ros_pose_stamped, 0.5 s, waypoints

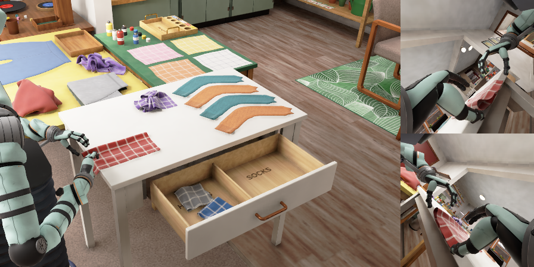R 331 -67 877, 49 59 -64, 41 50 77, 58, tips 12 4 104, 18 74 105, 3 74 105. L 331 61 879, 49 -59 -64, -41 49 -77, 58, tips 13 -4 105, 18 -74 106, 4 -74 105. Base. Camera -34 -1321 1853, 46 70 -55, 84 -54 2
right_pose: {position: {x: 0.3306, y: -0.0668, z: 0.8774}, orientation: {x: 0.308, y: 0.853, z: 0.397, w: 0.146}}
right_gripper: {position: 0.0580}
right_thumb: {thumb_x: 0.0123, thumb_y: 0.0037, thumb_z: 0.1045}
right_index: {index_x: 0.0177, index_y: 0.0745, index_z: 0.1050}
right_middle: {middle_x: 0.0032, middle_y: 0.0743, middle_z: 0.1052}
left_pose: {position: {x: 0.3309, y: 0.0614, z: 0.8789}, orientation: {x: -0.310, y: 0.851, z: -0.399, w: 0.144}}
left_gripper: {position: 0.0576}
left_thumb: {thumb_x: 0.0131, thumb_y: -0.0042, thumb_z: 0.1045}
left_index: {index_x: 0.0176, index_y: -0.0744, index_z: 0.1056}
left_middle: {middle_x: 0.0037, middle_y: -0.0743, middle_z: 0.1049}
base: {forward: 0.0000, left: 0.0000, turn_left: 0.000}

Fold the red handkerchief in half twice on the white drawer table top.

right_pose: {position: {x: 0.3346, y: -0.0624, z: 0.8556}, orientation: {x: 0.308, y: 0.853, z: 0.396, w: 0.145}}
right_gripper: {position: 0.0571}
right_thumb: {thumb_x: 0.0124, thumb_y: 0.0038, thumb_z: 0.1045}
right_index: {index_x: 0.0176, index_y: 0.0746, index_z: 0.1050}
right_middle: {middle_x: 0.0033, middle_y: 0.0742, middle_z: 0.1052}
left_pose: {position: {x: 0.3340, y: 0.0576, z: 0.8562}, orientation: {x: -0.312, y: 0.851, z: -0.399, w: 0.143}}
left_gripper: {position: 0.0567}
left_index: {index_x: 0.0175, index_y: -0.0746, index_z: 0.1056}
left_middle: {middle_x: 0.0038, middle_y: -0.0744, middle_z: 0.1049}
base: {forward: 0.0000, left: -0.0002, turn_left: 0.000}
